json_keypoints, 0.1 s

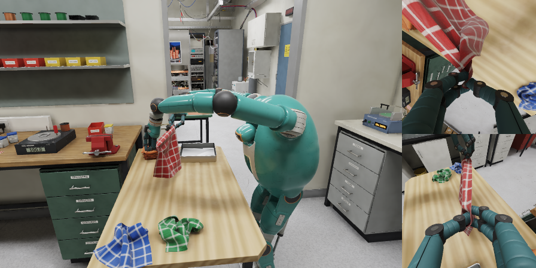R 524 -176 278, 32 70 -64, 91 -41 0, 0, tips 0 -1 141, 12 6 145, -12 3 143. L 644 83 257, 29 -25 -93, -37 86 -35, 0, tips 0 3 141, 12 -7 145, -12 -4 144. Base. Camera 495 1114 668, -9 -94 -32, -99 10 -2
{"right": {"points": [485.6, -260.3, 355.0, 514.7, -172.3, 278.2, 532.9, -180.5, 278.2], "thumb": [0.0, -1.2, 140.5], "index": [11.5, 6.3, 144.9], "middle": [-11.5, 3.3, 143.4]}, "left": {"points": [610.1, 112.8, 367.8, 640.7, 91.7, 253.2, 648.1, 74.4, 260.1], "thumb": [0.0, 3.0, 141.1], "index": [11.5, -7.1, 144.7], "middle": [-11.5, -3.7, 144.4]}, "base": [0.0, 0.0, 0.000]}

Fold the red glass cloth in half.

{"right": {"points": [479.0, -255.2, 347.8, 508.1, -166.9, 271.2, 526.3, -175.2, 271.2], "thumb": [0.0, 17.7, 128.4], "index": [11.5, -13.4, 133.9], "middle": [-11.5, -13.8, 134.1]}, "left": {"points": [604.5, 119.1, 358.9, 635.0, 98.2, 244.3, 642.4, 80.9, 251.1], "thumb": [0.0, -17.2, 128.2], "index": [11.5, 14.1, 133.7], "middle": [-11.5, 14.0, 134.2]}, "base": [0.1, -0.2, 0.000]}
